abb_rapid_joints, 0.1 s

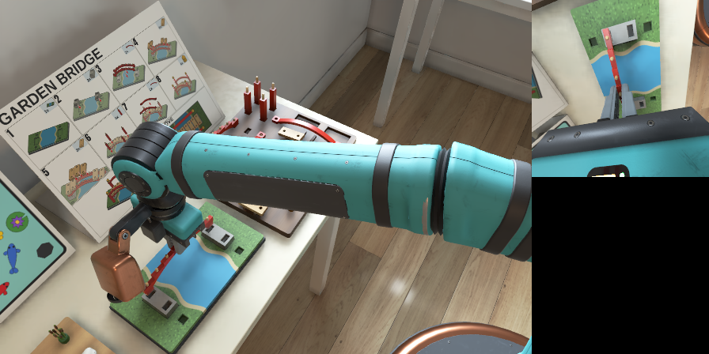R joints 1 7 99 1 74 -76, 718 -4 92, 0 1 -100, -97 25 0, 7. Camera 427 311 786, 22 -58 -79, -94 -35 -1
MoveAbsJ [0.6,6.6,99.3,0.6,73.7,-76.4], vmax, fine, tool0;
g_MoveTo 7.0;

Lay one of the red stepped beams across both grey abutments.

MoveAbsJ [0.8,6.6,100.3,0.8,72.3,-76.2], vmax, fine, tool0;
g_MoveTo 0.3;
